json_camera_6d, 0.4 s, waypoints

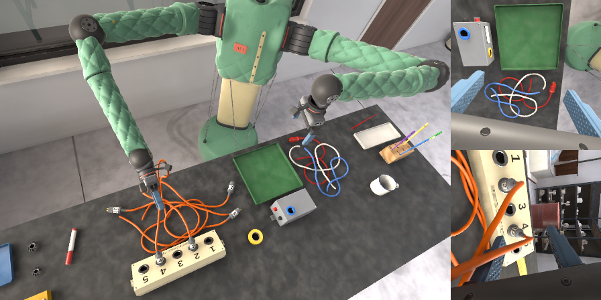R -249 220 965, 40 91 -12, 32 -26 -91, 56. L 282 -80 937, -11 50 86, -16 -86 48, 110. Camera 1986, 11 -50 -86
{"right": {"position": [-0.249, 0.220, 0.965], "rotation": [0.858, -0.326, 0.398, 0.321, -0.264, -0.909], "gripper": 0.056}, "left": {"position": [0.282, -0.080, 0.937], "rotation": [-0.980, 0.087, -0.178, -0.164, -0.861, 0.482], "gripper": 0.110}}

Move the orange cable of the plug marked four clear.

{"right": {"position": [-0.274, 0.225, 0.961], "rotation": [0.956, -0.098, 0.277, 0.251, -0.216, -0.944], "gripper": 0.056}, "left": {"position": [0.283, -0.080, 0.937], "rotation": [-0.980, 0.087, -0.179, -0.164, -0.861, 0.481], "gripper": 0.110}}
